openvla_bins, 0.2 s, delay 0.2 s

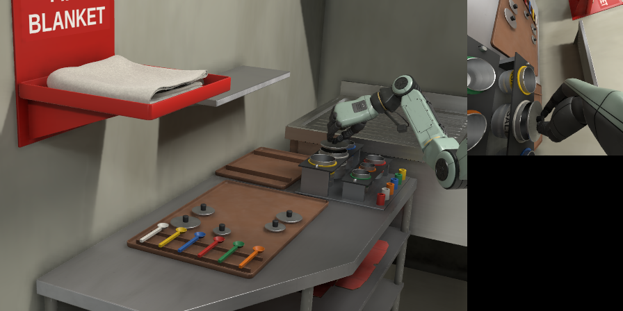R 311 -54 2149, -32 53 78, -94 -4 -35, 2, tips 20 41 148, 21 71 150, 8 54 75, -14 51 67. Base. Camera 716, 5 -95 -30

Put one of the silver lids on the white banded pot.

128 132 130 126 128 127 0 128 128 128 128 128 128 128 128 128 128 128 128 128 128 128
